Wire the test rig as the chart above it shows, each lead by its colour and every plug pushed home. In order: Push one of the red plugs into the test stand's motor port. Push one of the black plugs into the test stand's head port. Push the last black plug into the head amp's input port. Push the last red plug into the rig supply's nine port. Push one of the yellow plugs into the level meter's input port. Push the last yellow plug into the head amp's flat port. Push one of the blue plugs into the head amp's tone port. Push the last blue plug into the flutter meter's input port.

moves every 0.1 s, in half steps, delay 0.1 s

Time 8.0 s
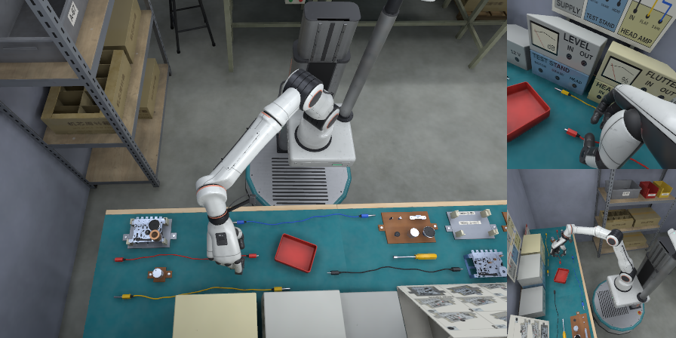C563 R498781307526597501502500400010t524544655i525590657m509562605r486557594l470555585e543691412

R535542505500498500500
R537552504500496500500
R526544503
R513530503
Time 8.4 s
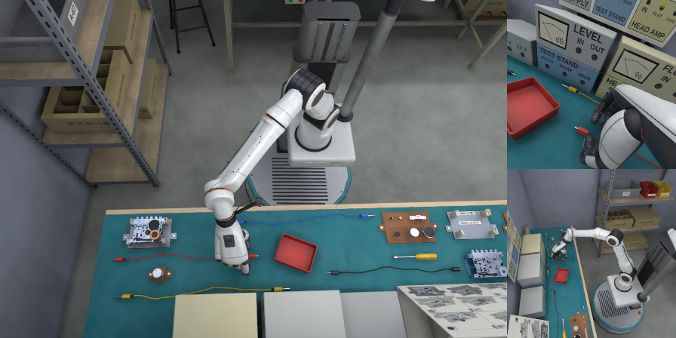C563 R504790307526597501503500400010t524544655i525590657m509562605r486557594l470555585e545691412

R503516503
R501510502t500503500i500497500
Rt500505500i500495500
R501502502
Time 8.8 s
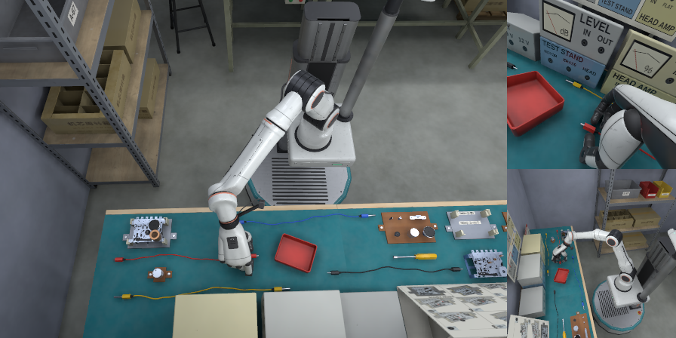C563 R506795308526597501504500400010t524544655i525589657m509562605r486557594l470555585e545692411

Rt500503500i501495500
R501502502t500502500i501495500
Ri501495500
R502502501t499502500i500495500
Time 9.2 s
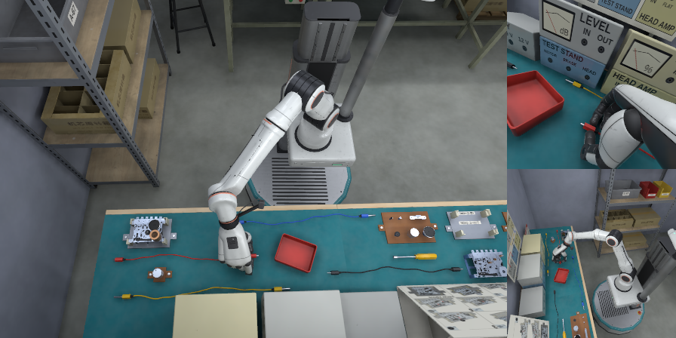C563 R506795308526597501504500400002t525549654i526583657m509561605r486557594l470555585e544692411

Rt500501499i500498499l500500499
Rt500502498i500498498m500500498r500500498l500500498
R501500502t500504498i500496498m500500497r500500497l501501497
R501488502t500504499m500500496r500500496l501501497
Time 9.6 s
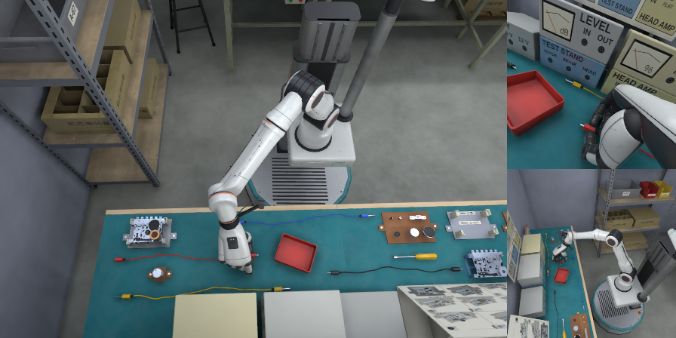C563 R506795307526597501504500400000t525550654i526581656m509562605r486557594l469555584e545692411

R503470503t500503500
R513454509505504496500
R523446514512508492500t501504499i501497499m500500498r499501498l500500499
R531448520520514490500i501496499m500500497r499501497l500500498
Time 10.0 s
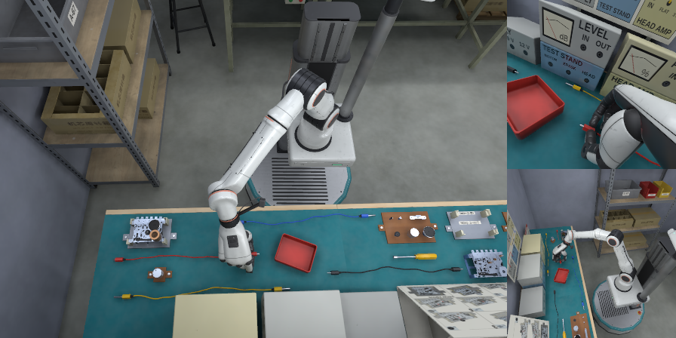C563 R507790308527596502502502400000t524551654i526579656m509562601r486557590l470556581e546690413

R539454526526520489500t501505498i501495498m500501496l500501497
R544458529528522488500t501506498i501494498r500501497
R546458529528524490500t501507497i501494497
R544458529527526494500t501508497i501493497
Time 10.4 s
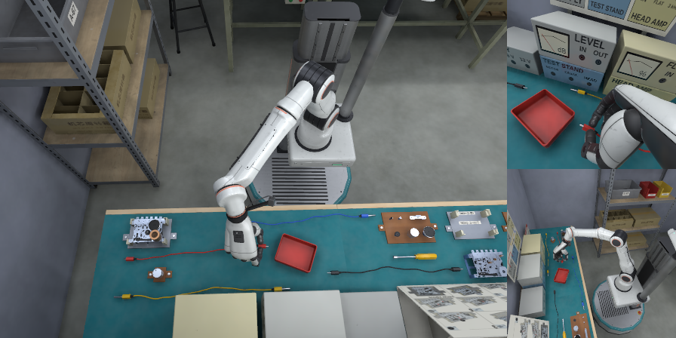C563 R515780314536592514489519402000t525551654i526579657m509563597r486558587l469557579e552687417

R544458529526528497500t501509496i501492496
R544458529525530499500i501491496m500500499l501500499
R544460529521530502500t501510496i502491495
R543460527518530503500
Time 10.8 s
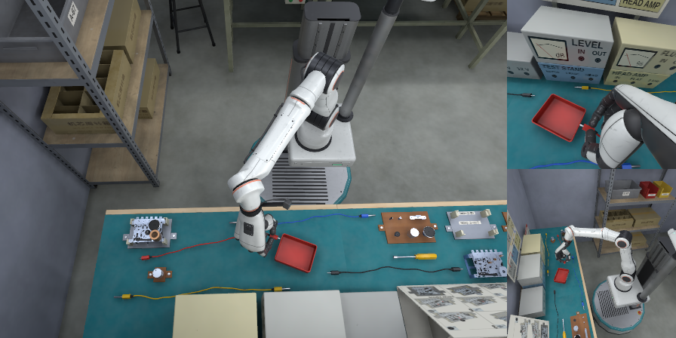C563 R525771321543587522469537413000t525552654i526579657m509563597r486559586l469557578e559683422

R543460527516532506500t501511495i502490494m500500499r500501499
R541462528514534506500
R541462528512534507500t501512494i502488493m500500498r500501498l500500499
R539462528509534510500
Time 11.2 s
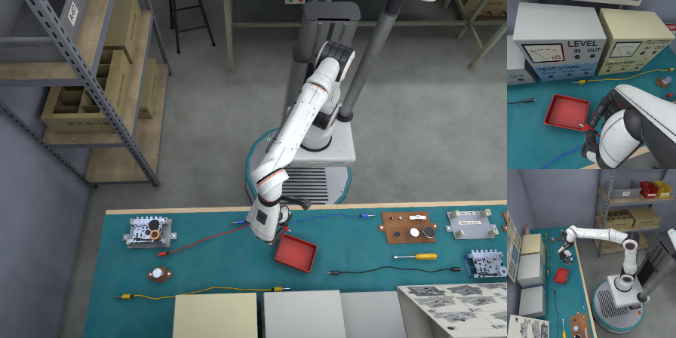C563 R533764326545587521450544426000t525552655i526579657m509563596r486559585l470557577e568680431

R539462526507534510500
R541464528503534510500t501513493i502487492m500500499r500500499l501501499
R539466526501534510500
R537466527499534511500t502515493i502486492m500500498r499501498l500501498
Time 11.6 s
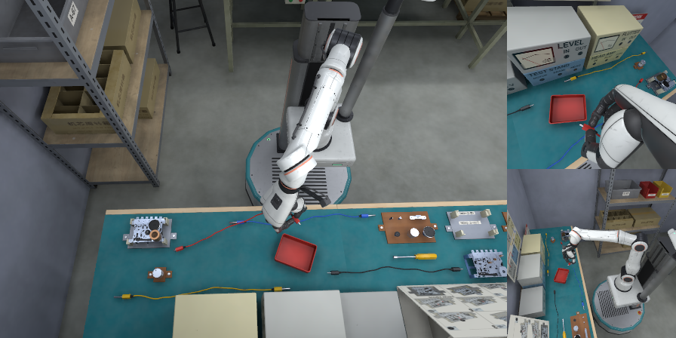C563 R542755332544589511427543447000t525552655i527579657m509563594r486559584l469558576e574678443

R536466525496534509500
R536468523493534510500t502516492i502485491
R535472521491534511500
R532480516490532509500t502517491i503483490m500501499r500500499l501500499
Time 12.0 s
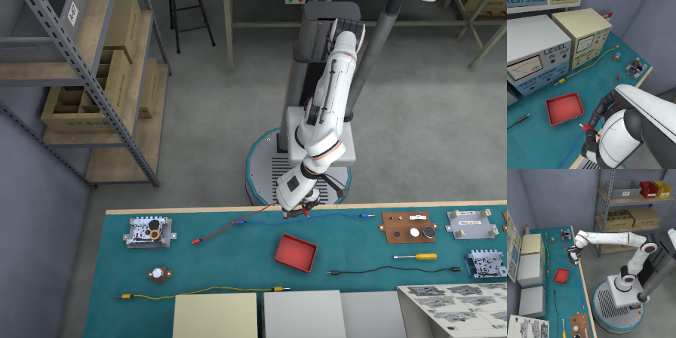C563 R550748337537593496412534468000t525553655i527579657m509563592r485560582l469559574e578678455

R527488507488530508500
R528500490490526507500
R529518471493520504500t503518490i504482489m500500498r500501498l500501499
R520544445496512501500
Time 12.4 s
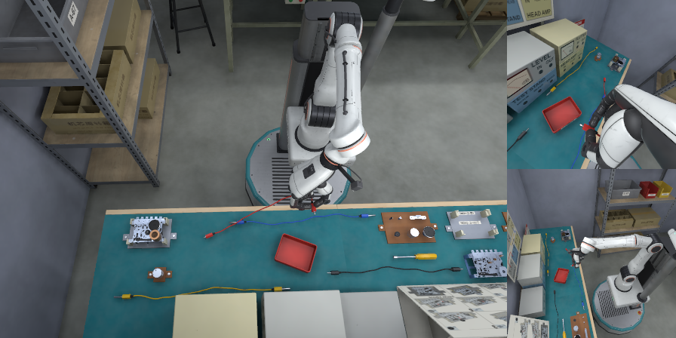C563 R556745337527594480404525487000t525553655i526579657m509564591r486560581l469559574e577679463

R508564425500506500500
R503574416
R501574416
R501574416
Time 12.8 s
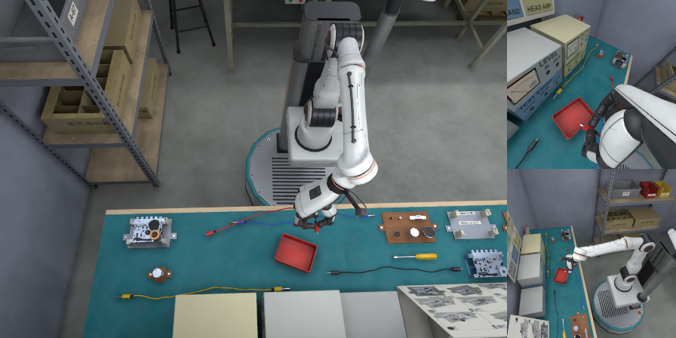C563 R559758322525594478403524493000t525552655i526579657m509563589r486561580l469560573e576678447

R502570418498502501500
R502566425498504501500
R500558434
R500542450
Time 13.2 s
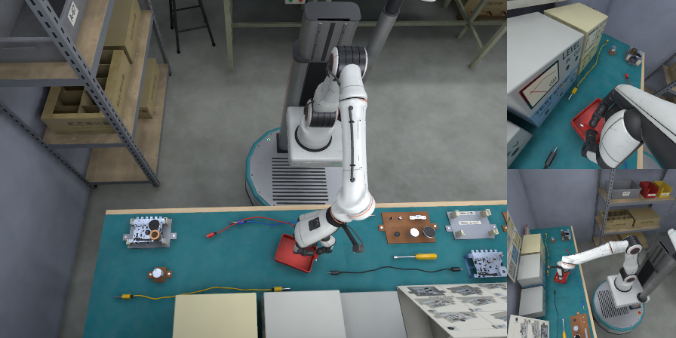C563 R559774304524595478403524495000t525553655i526579657m509563589r486561580l469560573e576680425

R500524469498500499500
R499508488
hold
Rt502515493i503486492m500501499r500501499l500500499
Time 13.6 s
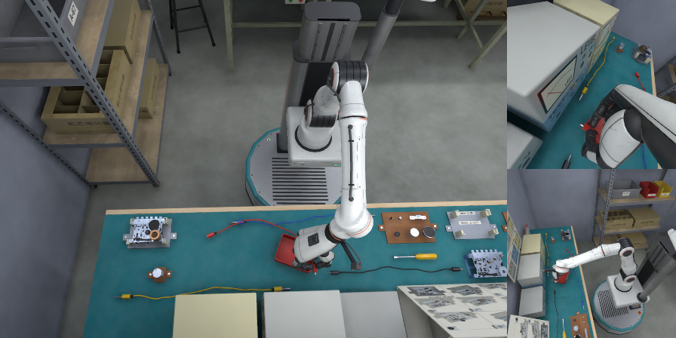C563 R559781297525594478403524495000t525553655i526579657m509563589r486561580l469560573e576683417

R500498500t501510495i502490495m500501498r500501498l500500498
Rt501508496i502491496m500501499l501500499
hold
Rm500500501r500500501
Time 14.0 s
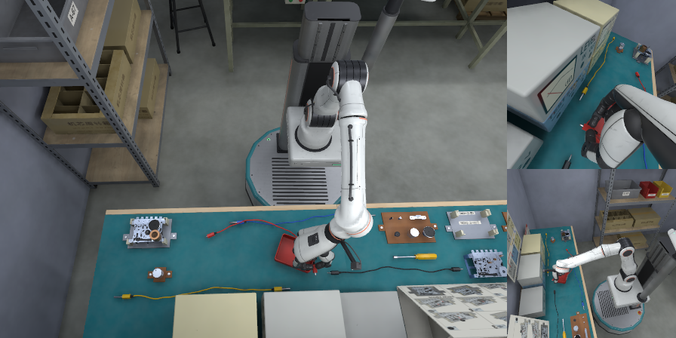C563 R559781296525594477403524495000t525552655i526579657m509564588r486561578l468560571e576683417

R498500492
R498502478
R497504461
R499508452498500501500
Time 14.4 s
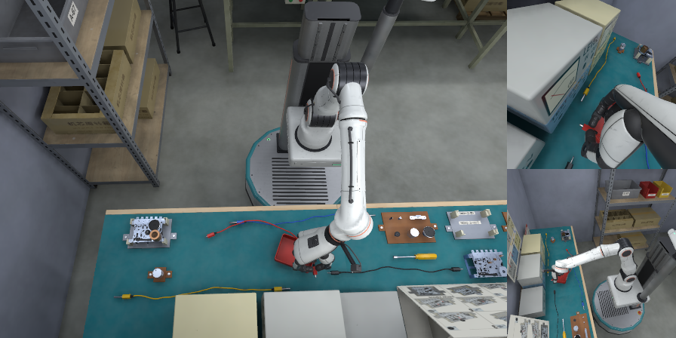C563 R559781294525594477403524495000t525552655i527579657m509565589r486561579l469560572e576684414

R499516459t501510495i501491495l500500501
R499522473t501512494i502489493
R499520482t501513493i502487492
R500516484t501510495i502491495r499500499l501500500
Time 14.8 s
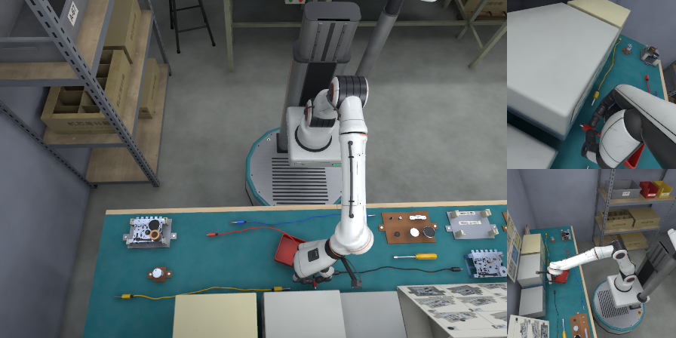C563 R559785285525594477403524495000t525552655i526579657m509565589r486561579l468560572e576688406

R500508485t501509495i501492495
R501502487
R502496491
R501496496i502491495
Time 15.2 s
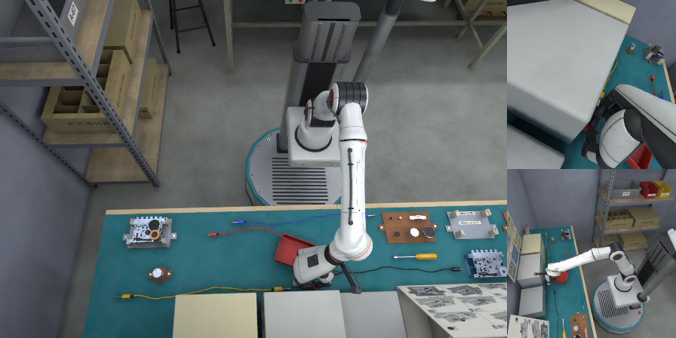C563 R559787281525594477403524495000t525552655i526579657m509565589r485561579l469560572e576690402

Rt502511495i502489494
R499498498t502513494i502487493
Rt503515493i503485492
Rt503517491i504484490
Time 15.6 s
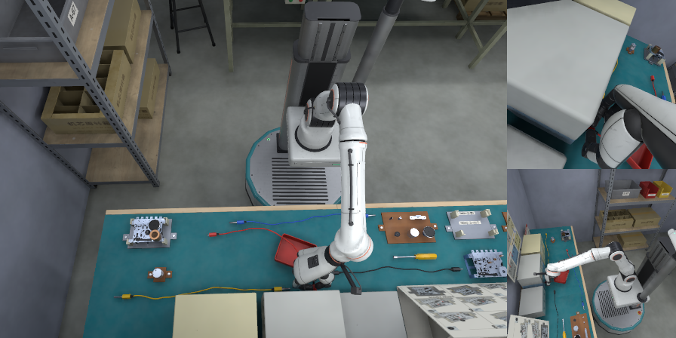C563 R559787281525594477403524495000t524552655i526579657m509565589r485561579l469560572e576690402

Rt503518490i504482489
R501496496496500501500i501481488
R504492493494500500500i496480487
R500498492494500500500t506517491i503481489
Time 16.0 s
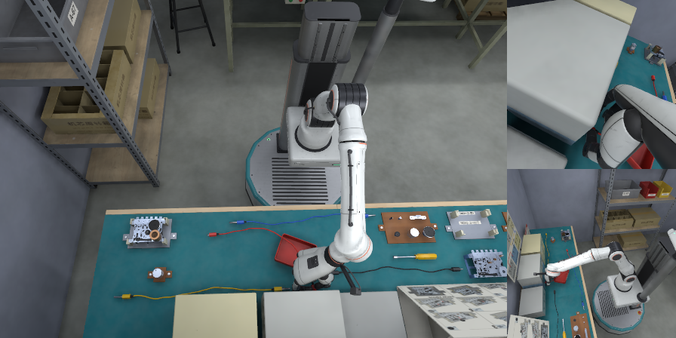C563 R559787280524594476403524495000t522554654i527579658m509565589r485561579l469560572e576690402

R501500487494498500500t506516492i503483490
R501500483t507518491i504482489
R501498481
R500498485
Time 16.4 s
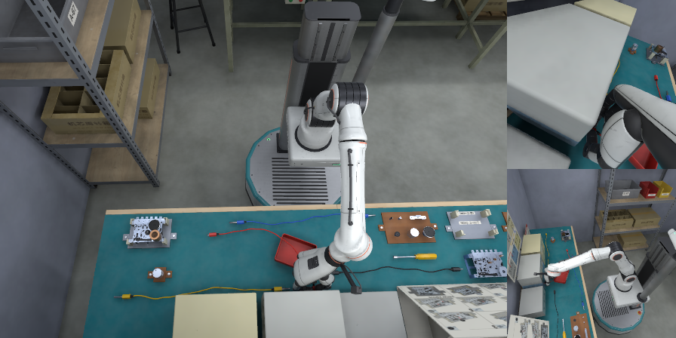C563 R559787278525593473403524494000t522553654i526579657m509565589r485561579l469560572e576690402

R500498485t505518491
R500498485
hold
hold
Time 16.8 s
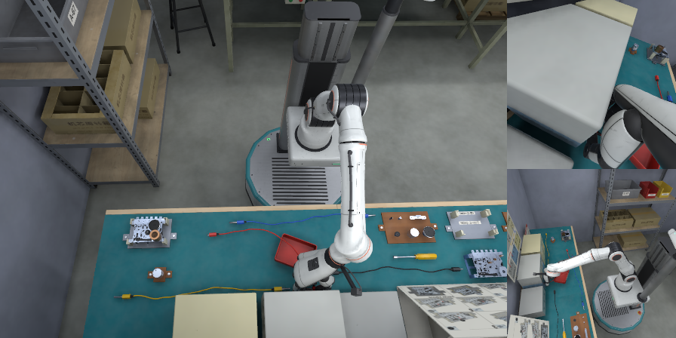C563 R559787278525593473403524494000t521553654i526579657m509565589r485561579l469560572e576691401

R500498492t505514493i503485491
R501498496t502506498i501494497
R501496502t500499500i500501500l500500501
R501494510l500500501
R499482532t500498500i500502500l501500500
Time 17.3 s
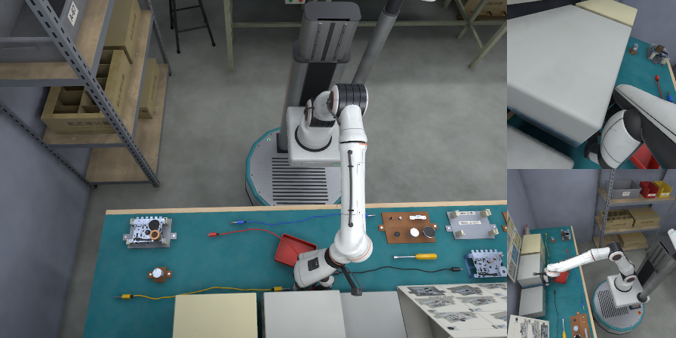C563 R559787277525593472403524494000t521553655i526580658m509565589r485561579l468560572e576690401

R497466555t500497500i500502500l501500500
R497454569t500494500i499505499m500499502r500499501l501499501
R496456576t502492500i499508499m500499507r500498506l501497504
R498468559t503494500m500497510r500498505l502496506
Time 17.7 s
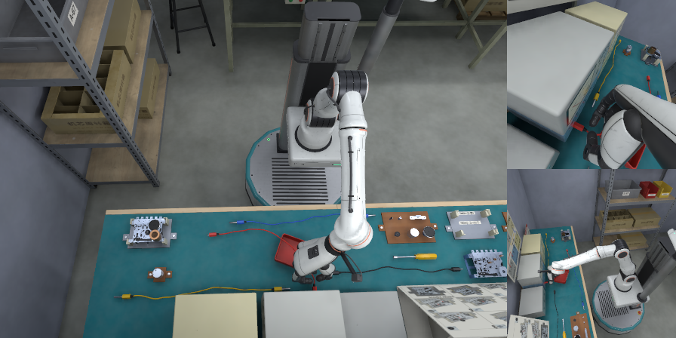C563 R559781287525593472403524493003t521549654i525583657m509564589r485561579l468559572e576685412

R498480538t503497500m500498511r500498509l501499506
R499492519m500500508r500499506l501499504
Rm500500503r500500505
Rm499500503r500500503l500500502
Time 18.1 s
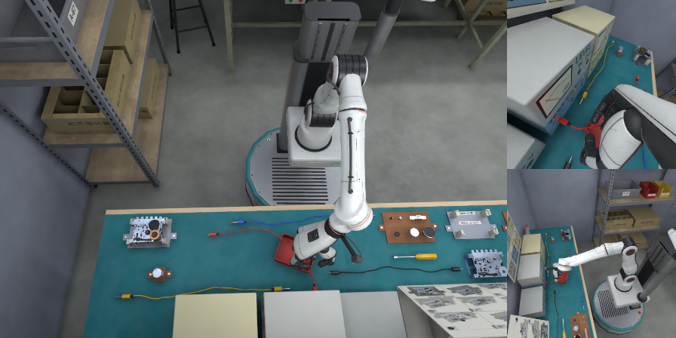C563 R559776296525593472403524493011t524543654i525590657m509562602r486558588l469556579e576682421

Rr500500503l501500502
R501498502500502500500m500500503r500500503l501500502
R504500501502508499500r500499502l501500502
R511500501501516498500r500499502l500500502
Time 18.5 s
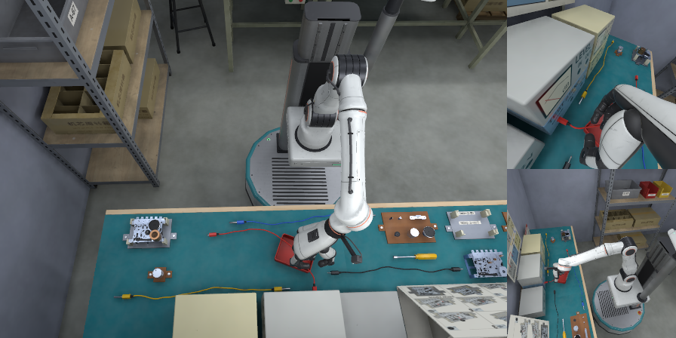C563 R559776297525593473403524494011t524543654i525590657m509561604r486558592l470556582e576682421

R519502501503524495500l500500502
R523504500503532495500
R525506499503536495500
R527506499503536495500
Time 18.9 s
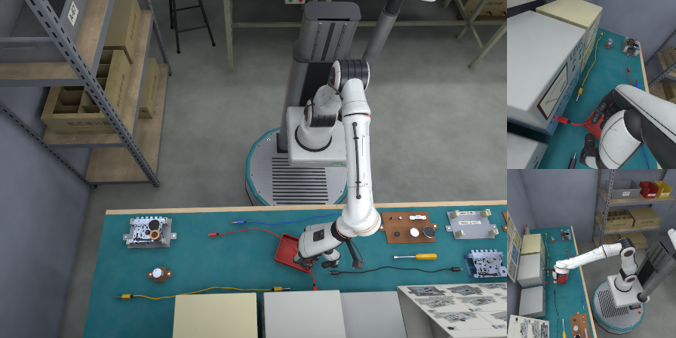C563 R562777296522593470404527512011t524543654i525590657m509561605r486557594l469556584e577683417

R525504499503534495500
R525504499503534495500
R525504499503534497500
R526506497503534497500
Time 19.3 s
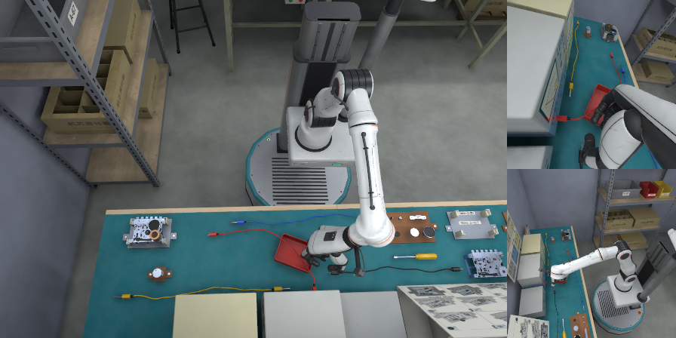C563 R568778296516593466412529538011t524543655i525590657m509561605r486557594l469556584e579686410

R526506497501534498500
R525506499501536498500
R525504499501534498500
R522504498502534499500
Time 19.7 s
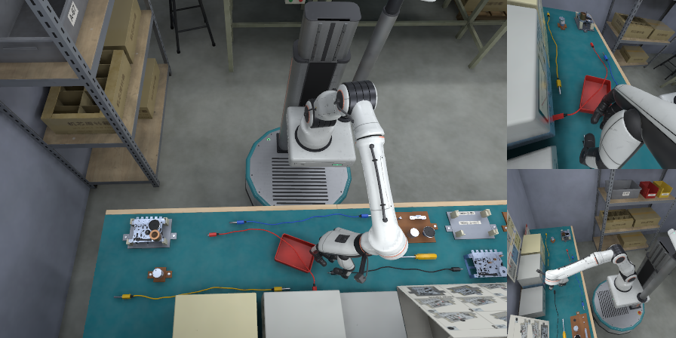C563 R573779295507593464426529561011t524543655i525590657m509561605r486557594l469556584e582690402

R524504497502536499500
R524506497502534499500
R523504500502534499500
R523504500502534501500
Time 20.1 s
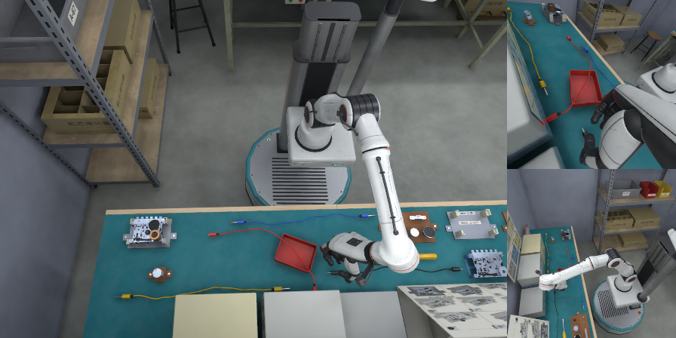C563 R578780294497594465445528579011t524543655i525590657m509561605r486557594l469556584e585696394

R522504498501534502500
R524506495501534502500
R524506497501534502500
R522506498502534501500
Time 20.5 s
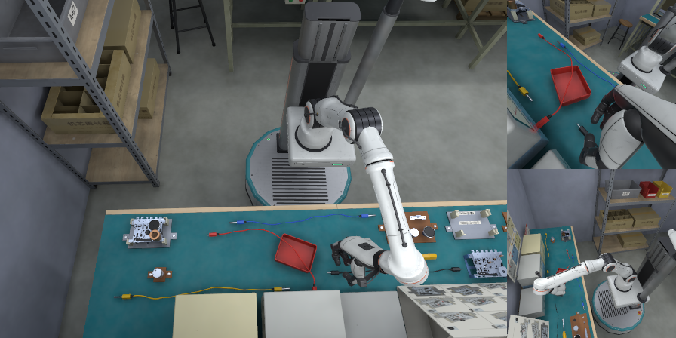C563 R583781294487594468468526591011t524543655i525590657m509561605r486557594l469556584e587703386

R520504498502532501500
R518504497501528502500
R512502499501520502500
R506500500501512502500
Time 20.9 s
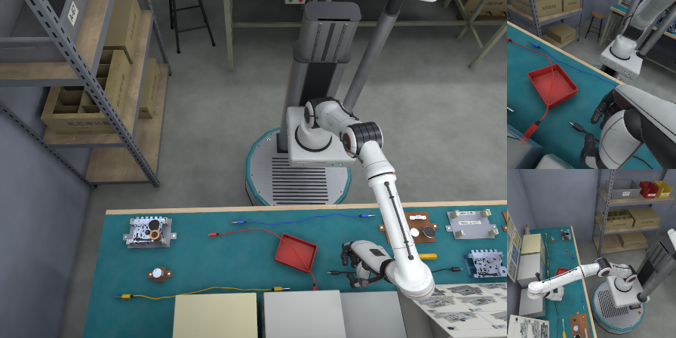C563 R588783293477594474491524597011t524543655i525590657m509561605r486557594l469556584e589711379

R502500499500506500500
hold
hold
R499496502
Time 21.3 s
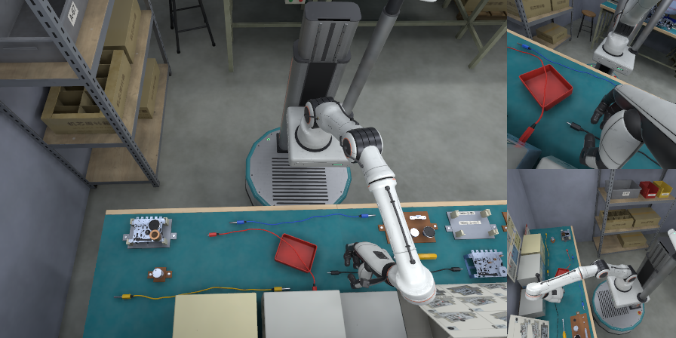C563 R589783293475594476497524597011t524543655i525590657m509561605r486557594l469556584e590713377

hold
hold
hold
R497498503
hold
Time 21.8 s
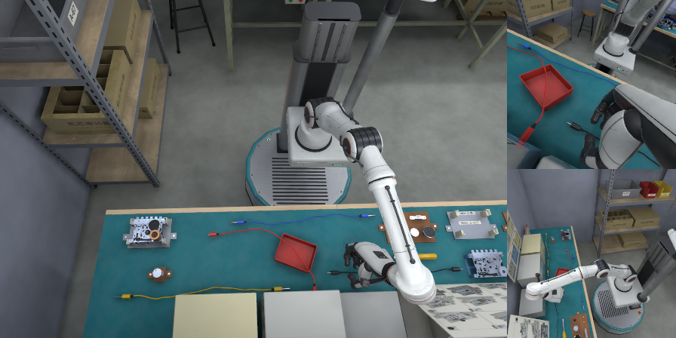C563 R589783293475594476497524597011t524543655i525590657m509561605r486557594l469556584e590713377

hold
hold
R488510501
R475522501
R467534501
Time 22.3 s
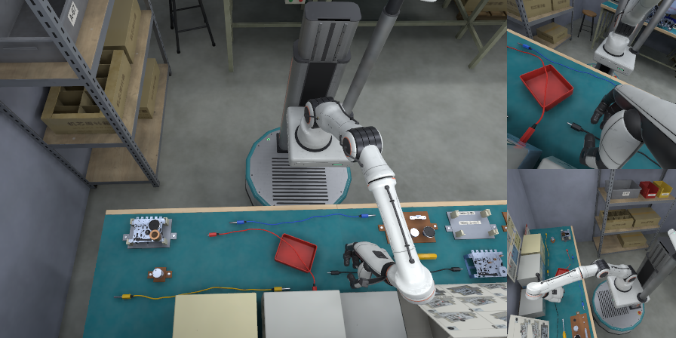C563 R588784293475594476497524597011t524543655i525590657m509561605r486557594l469556584e589713377

R468540503
R478536502498500501500
R490526503
R499514502
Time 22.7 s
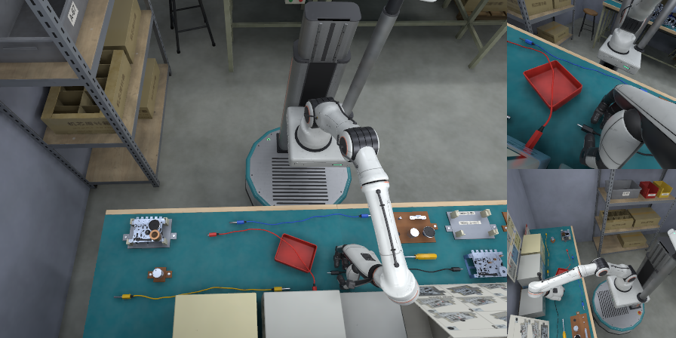C563 R581792293475594476497524597011t524543655i525590657m509561605r486557594l469556584e587712377

R499508502t500503500i500497500
R498508501t500505500i500496501
R499508498
R499510498t500503500i500496501
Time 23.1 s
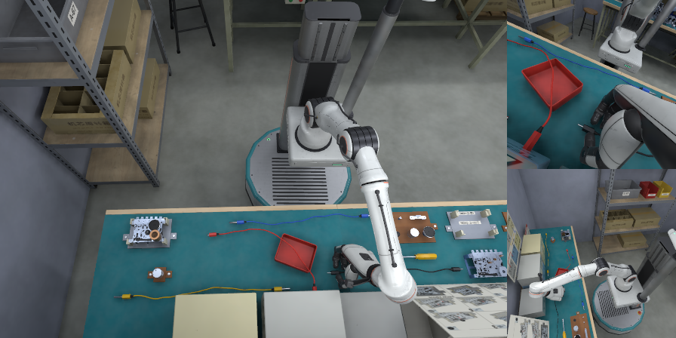C563 R581794294475594476497524597007t524546655i525587656m509561605r486557594l469556584e587712377

Rt500502500i500496501
Rt500502500i500496501
Rt500503500i500496501
Rt500504500i500496501
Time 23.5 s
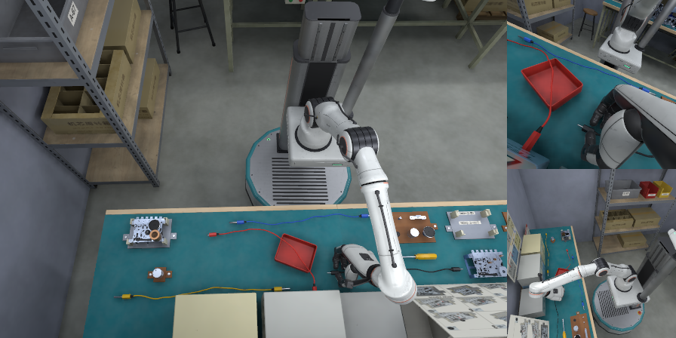C563 R582794294475594477497523597002t524549655i526583656m509561605r486557594l469556584e587712377

Rt500504500i500496500
Rt500498500i500496500
Rt501502498i501497498r500500499
R498506499t502510495i502491495m500500496r500500496l501500497
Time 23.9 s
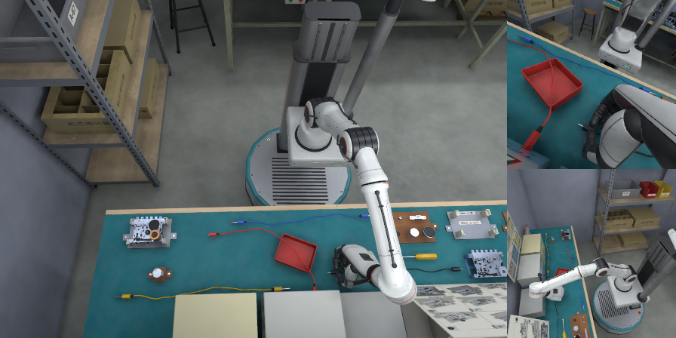C563 R582794294475594477497523597000t524552655i526580657m509561605r486557594l469556584e587713377

R497502497t501508497i501495498m500499495
R498492499i501495498r500500496l501501496
R496478499t501508497i501494498m500500496r500501496l501501497
R487458504498494501500t501509496i501492496m500501496r500501496l500501497
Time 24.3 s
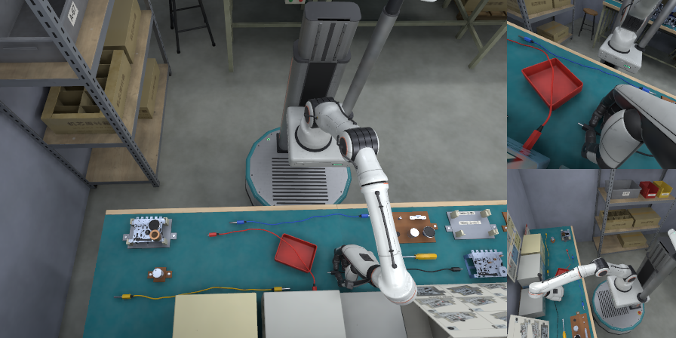C563 R581794293475594477497523597000t524552654i526579656m509561601r486557590l470556581e587713377

R475446507498486501500i501491496m500500496r500501496l500501497
R458446512499476498500m500500496r500501496l500501497
R442452516500468500500t501511495i502490495m500500496r500501496l501501497
R435454518501466502500m500501496r500501496l500501497
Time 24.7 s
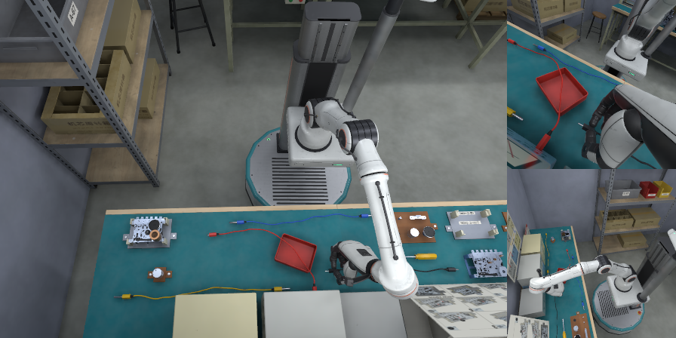C563 R576784294478594473486525596000t524552655i526579656m509561596r486558585l469558577e585706382

R434456517501466502500t501512494i502489494r500501497
R432462515502464501500m500502498r499502498
R435472512502464501500t501513494i502488494
R444484508502466499500t502514493m500501500r500501500
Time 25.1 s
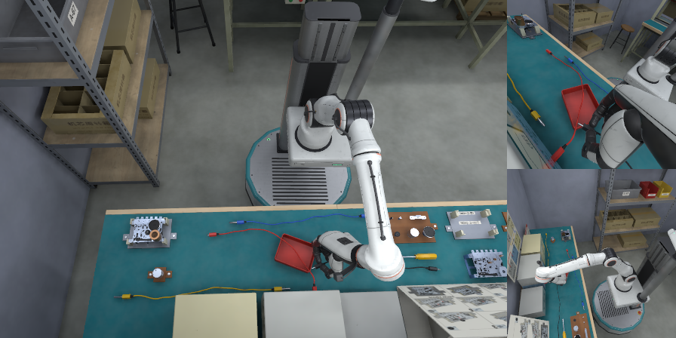C563 R562775297487594468461525589000t524552655i526579656m509562592r486559581l469559574e580696393

R454494505501466498500i503487493
R459500503501466498500t502515492
R461504503503466497500
R461508501503466497500t502516492i502486492
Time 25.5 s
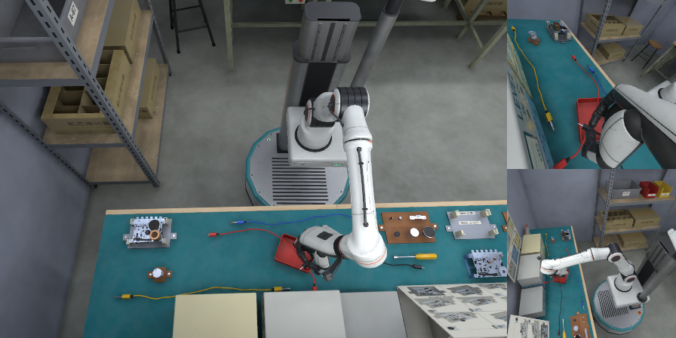C563 R552773298498594467439525575000t525553655i527579657m509563592r486560581l469559574e576691400

R462512498501464496500
R462514498499464498500t502516491i502484491m500500499r499501499l501500499
R462514498499464498500
R460516499499464498500t502518490i502483490m500500498
